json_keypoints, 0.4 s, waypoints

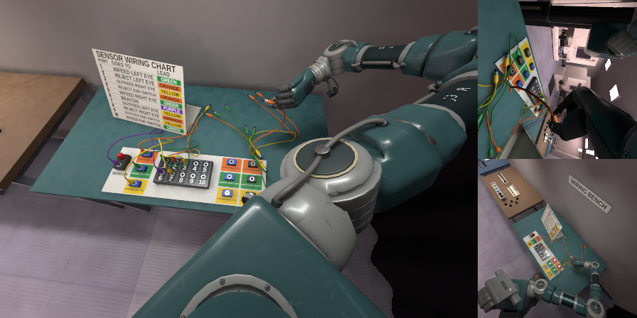R 316 -427 252, 72 42 -55, -48 88 4, 3, tips 15 33 125, 16 57 126, 7 45 62, -10 43 56, -22 42 51. Base. Head -44 64. Camera 95 -50 668, 32 -30 -90, -70 -72 0
{"arm": {"points": [230.0, -478.2, 317.5, 322.1, -437.6, 251.1, 310.8, -417.2, 252.1], "thumb": [15.1, 33.2, 124.7], "index": [16.5, 57.4, 126.1], "middle": [6.8, 45.5, 62.1], "ring": [-9.9, 42.7, 55.8], "little": [-21.6, 42.2, 50.8]}, "base": [0.0, 0.0, 0.000], "head": [-0.770, 1.115]}

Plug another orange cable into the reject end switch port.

{"arm": {"points": [229.7, -509.1, 333.6, 337.2, -465.1, 302.0, 328.1, -447.3, 302.2], "thumb": [16.1, 47.2, 119.7], "index": [18.4, 43.6, 121.0], "middle": [6.8, 45.4, 63.1], "ring": [-10.0, 42.8, 55.4], "little": [-21.2, 42.3, 50.8]}, "base": [0.0, 0.1, 0.000], "head": [-0.769, 1.114]}
